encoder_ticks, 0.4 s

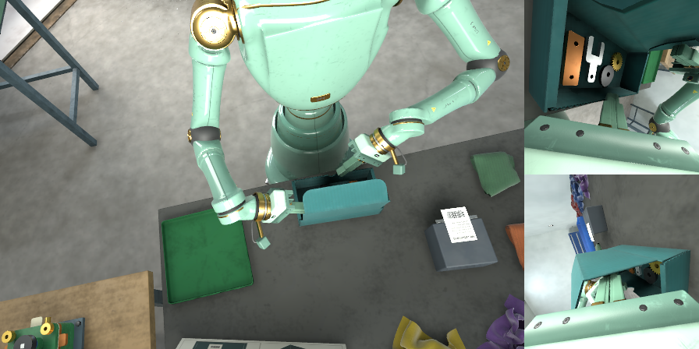R joints 30 23 -12 99 116 -99 61, 490 -107 135, 9 90 -43, -4 -43 -90, 0. L joints 43 40 -64 122 72 -56 82, 385 3 74, 16 -76 -63, -5 -65 76, 0. Torso joints 294. Base. Camera 737 -170 941, -42 -5 -91, 18 97 -14
2384,2309,1910,3179,3368,927,2740,0,2538,2501,1315,3432,2871,1412,2981,0,294,0,0,2048

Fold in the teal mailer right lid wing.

2309,2362,1961,3249,3415,916,2739,5,2537,2494,1308,3417,2869,1405,2980,0,294,0,0,2048
